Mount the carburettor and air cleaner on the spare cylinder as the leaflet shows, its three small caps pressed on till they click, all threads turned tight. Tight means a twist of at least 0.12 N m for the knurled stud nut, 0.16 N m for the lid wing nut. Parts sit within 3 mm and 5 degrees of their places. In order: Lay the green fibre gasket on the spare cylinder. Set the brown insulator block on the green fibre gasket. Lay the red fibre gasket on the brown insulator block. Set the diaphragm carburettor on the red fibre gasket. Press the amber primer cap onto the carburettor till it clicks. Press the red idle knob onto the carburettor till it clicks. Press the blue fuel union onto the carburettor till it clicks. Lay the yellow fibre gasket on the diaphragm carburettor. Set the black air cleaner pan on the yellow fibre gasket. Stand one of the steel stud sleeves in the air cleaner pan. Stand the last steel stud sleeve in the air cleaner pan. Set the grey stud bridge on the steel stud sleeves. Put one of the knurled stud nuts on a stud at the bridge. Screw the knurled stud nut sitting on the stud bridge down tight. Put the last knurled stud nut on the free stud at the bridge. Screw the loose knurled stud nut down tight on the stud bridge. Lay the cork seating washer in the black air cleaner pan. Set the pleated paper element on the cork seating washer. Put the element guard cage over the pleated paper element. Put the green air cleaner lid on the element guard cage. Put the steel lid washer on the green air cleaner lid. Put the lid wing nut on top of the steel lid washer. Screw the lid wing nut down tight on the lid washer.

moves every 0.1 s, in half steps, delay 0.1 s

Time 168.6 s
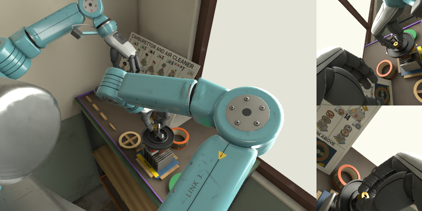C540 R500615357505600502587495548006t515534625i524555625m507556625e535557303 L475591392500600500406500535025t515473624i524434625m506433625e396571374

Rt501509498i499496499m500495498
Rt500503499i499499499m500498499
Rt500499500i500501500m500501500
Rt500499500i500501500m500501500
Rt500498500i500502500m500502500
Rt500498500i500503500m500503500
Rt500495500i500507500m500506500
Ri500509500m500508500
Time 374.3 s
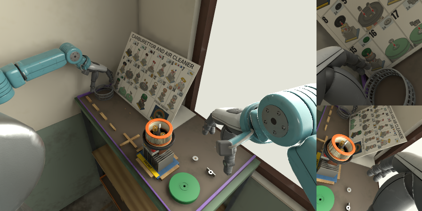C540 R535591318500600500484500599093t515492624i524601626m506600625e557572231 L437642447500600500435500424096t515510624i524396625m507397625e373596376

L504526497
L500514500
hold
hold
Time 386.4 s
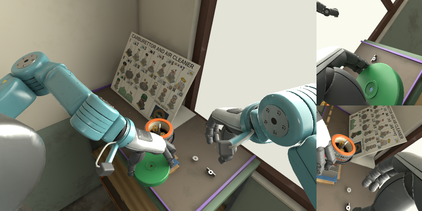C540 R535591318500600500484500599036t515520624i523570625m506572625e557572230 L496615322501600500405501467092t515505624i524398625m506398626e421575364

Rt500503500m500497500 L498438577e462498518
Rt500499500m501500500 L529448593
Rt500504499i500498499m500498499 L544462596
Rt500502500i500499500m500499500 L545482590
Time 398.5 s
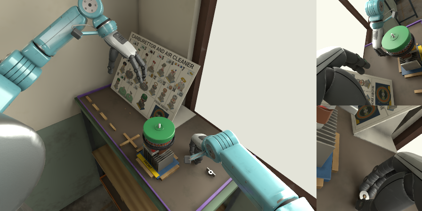C540 R538651353500600500493500600012t515532624i524559625m506560626e558588261 L475591392500600501406500535096t515512623i524394624m506394625e401579373

Rt501507498
hold
Rm500497498
hold
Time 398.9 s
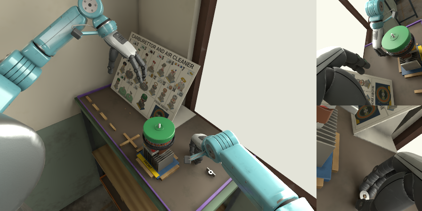C540 R538651353500600500493500600012t515533624i524559625m506560626e558588261 L475591392500600501406500535096t515512623i524394624m506394625e401579373

hold
hold
hold
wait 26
R500496500
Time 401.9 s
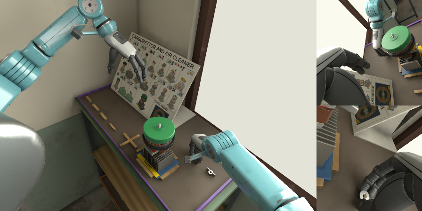C540 R538651353500600500493500600012t516533624i524559625m507560625e558588261 L475591392500600501406500535096t515512623i524394624m506394625e401579373

R500474500
R500446500
R498420500
R496402499e493458497
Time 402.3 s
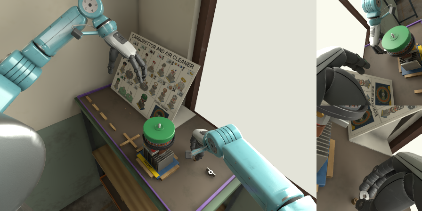C540 R538643353500600500493500600012t516533624i524560625m507560625e558586260 L475591392500600501406500535096t515512623i524394624m506394625e401579373

R488390500e490450500
R478386499e488452502
R462392500e483448505
R445400501
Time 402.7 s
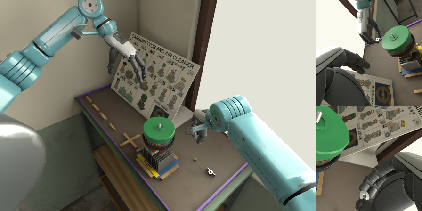C540 R534620353500600500493500600012t516533624i524560625m507560625e556576259 L475591392500600500406500535096t515512623i524394624m506394625e401579373

R423418500
R405440501
R399464500
R405482499e470462525
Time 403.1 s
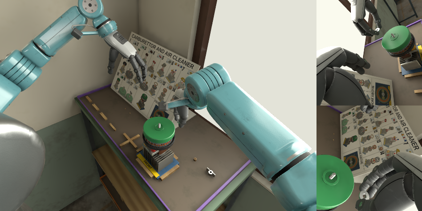C540 R516604353501600500493500600012t516533624i524560625m507560625e550566263 L475591392500600501406500535096t515512623i524394624m506394625e401579373

R431508499
R462524500500500502500
R486520500
hold
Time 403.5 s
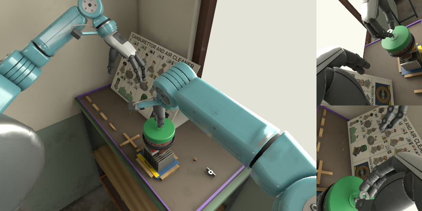C540 R504605353500600500493500600012t516533624i524560625m507560625e546561268 L475591392500600500406500535096t515512623i524394624m506394625e401579373

hold
hold
R500502500
hold
R500500500
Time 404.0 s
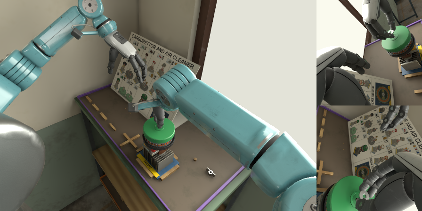C540 R503606353500600500493500600012t516533624i524560625m507560625e546562268 L475591392500600501406500535096t515512623i524394624m506394625e401579373

hold
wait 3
Rt502508498i499496498m500497499
hold
hold
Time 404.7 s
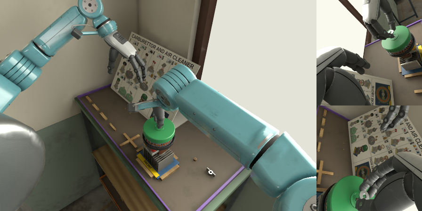C540 R503606353500600500493500600012t516533624i524559625m507560625e546562268 L475591392500600501406500535096t515512623i524394624m506394625e401579373

hold
hold
R500502500502500500500
R502502500504500501500
R502504500504500501500
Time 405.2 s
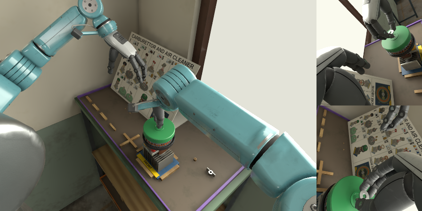C540 R503606353500600501493499600012t517533624i524560625m507560625e546562268 L475591392500600501406500535096t515512623i524394624m506394625e401579373

R500506500
R500508500
R500508500
hold
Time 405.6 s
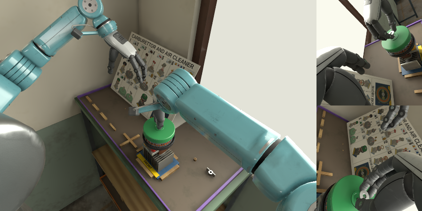C540 R504607353499600503493497600012t517533624i524560625m507560625e547563267 L475591392500600501406500535096t515512623i524394624m506394625e401579373

hold
Rt500507498i499496499
hold
hold
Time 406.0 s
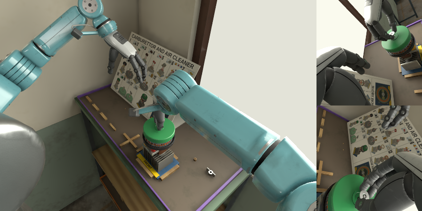C540 R504608353499600503493497600012t516533624i524560625m507560625e547563267 L475591392500600501406500535096t515512623i524394624m506394625e401579373

hold
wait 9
R500506500502500500500
R500510498504500501500
hold
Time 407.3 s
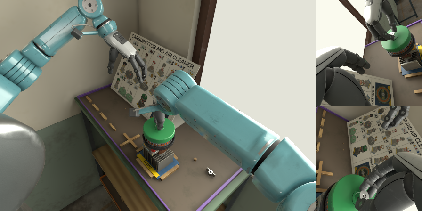C540 R504608353500600503493497600012t516533624i524560625m507560625e547563267 L475591392500600501406500535096t515512623i524394624m506394625e401579373

R500502500
hold
hold
hold
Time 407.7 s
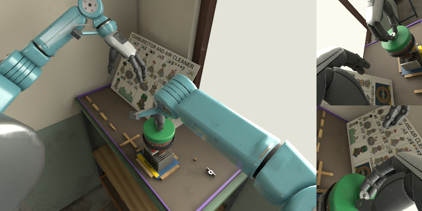C540 R504609353499600505493495600012t516533624i523560625m507560625e548564266 L475591392500600501406500535096t515512623i524394624m506394625e401579373

hold
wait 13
Rt499507498i500496499
hold
hold
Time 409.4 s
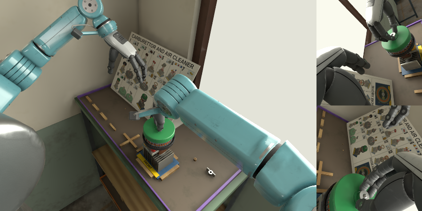C540 R504609353499600505493495600012t515533624i524560625m507560625e548564266 L475591392500600501406500535096t515512623i524394624m506394625e401579373

hold
hold
hold
hold
Rt502507498
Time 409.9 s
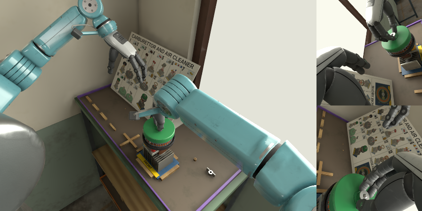C540 R504609353499600505493495600012t515533624i524559625m507560625e548564266 L475591392500600501406500535096t515512623i524394624m506394625e401579373

hold
hold
hold
hold
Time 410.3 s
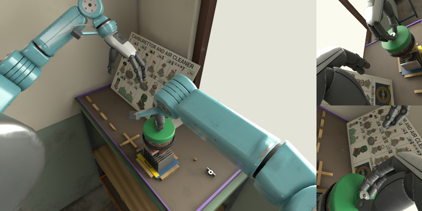C540 R504609353499600505493495600012t515533624i524559625m507560625e548564266 L475591392500600501406500535096t515512623i524394624m506394625e401579373

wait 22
Rt502508498
hold
hold
hold
hold
hold
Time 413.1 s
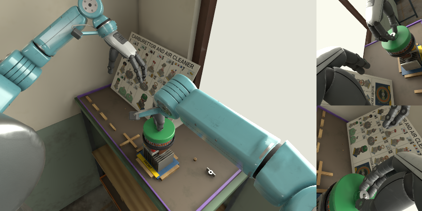C540 R504609353499600505493495600011t516533624i524559625m507560625e548564266 L475591392500600501406500535096t515512623i524394624m506394625e401579373

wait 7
Rt501504499i499498500m500498500
Rt499500500i500499500m500499500
Rt500499500i500501500m500501500
Rt500498500i500502500m500502500
Rt501498500i500503500m500503500
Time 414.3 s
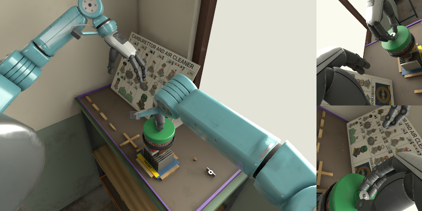C540 R504609353499600505493495600013t516532624i524560625m507560625e548564266 L475591392500600501406500535096t515512623i524394624m506394625e401579373

Rt501497500i500503500m500504500
Rt500494500i500505500m500507500
Rt499494500i500505500m500507500
Rt499494500m500504500
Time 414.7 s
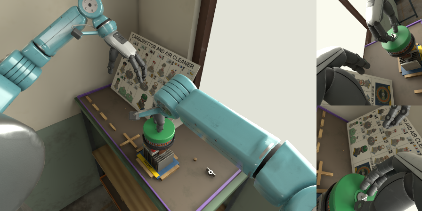C540 R504609353499600505493495600020t516529624i524564625m507565625e548564266 L475591392500600501406500535096t515512623i524394624m506394625e401579373

Rt499495500m500501500
R502486500502502500500
R502460500502506500500t499498500
R521458493501522504500t500501500i499499500
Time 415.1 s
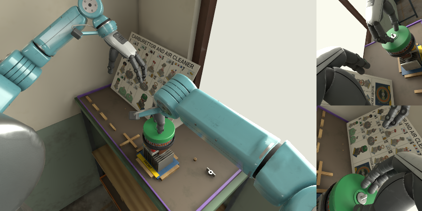C540 R504608353499600505493495600030t515523624i524567625m507568625e548563266 L475591392500600501406500535096t515512623i524394624m506394625e401579373

R553484479501544506500t500506500i499497500m500498500
R582516471501554508500t500502500i500499500e518500450
R594542467501546506500t500501500i500499500m500499500e526516447
R596558467501536504500t500504499i500498499m500498499e530532449
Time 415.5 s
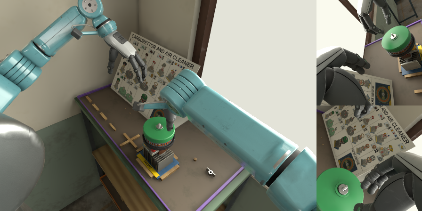C540 R514604349496600507521494598025t515526624i524566625m507567625e549561260 L475591392500600501406500535096t515512623i524394624m506394625e401579373

R594566465501532504500t500501500i500499500m499500500e530540449
R592570465501530504500t500504500i500498500m500498500e527542451
R590574468501532506500t500505499i500498499m500497499e522544460
R582578471499536506500t500506499e517538469
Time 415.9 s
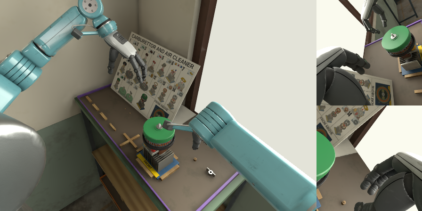C540 R534618342495599509545495589023t515527624i524565625m506566625e556569248 L475591392500600500406500535096t515512623i524394624m506394625e401579373

R571582475499542506500t500498501i500503501m500502501
R553578479499542506500i500504501
R532568487499538506500i500503501
R515546496499526504500
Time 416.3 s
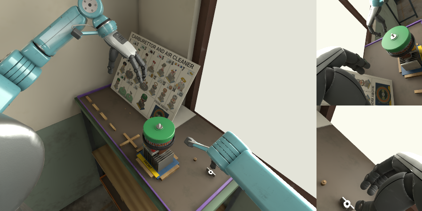C540 R550635336492599510569498572022t515529624i524566625m506566625e559578244 L475591392500600501406500535096t515512623i524394624m506394625e401579373

R504520499500512500500
hold
hold
R500500500
